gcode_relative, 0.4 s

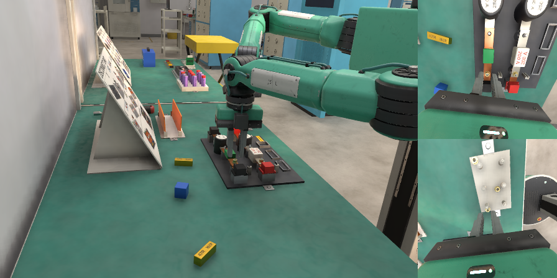R 470 -253 848, 0 0 -100, -100 -2 0, 18. L 601 88 868, 1 0 -100, -99 13 0, 18. Base. Camera 862 861 1229, -22 -90 -38, -97 22 4

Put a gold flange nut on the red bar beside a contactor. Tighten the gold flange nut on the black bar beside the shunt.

T1 G91 G1 X-0.1 Y1.7 Z0.0
T2 G91 G1 X-0.1 Y1.0 Z0.1
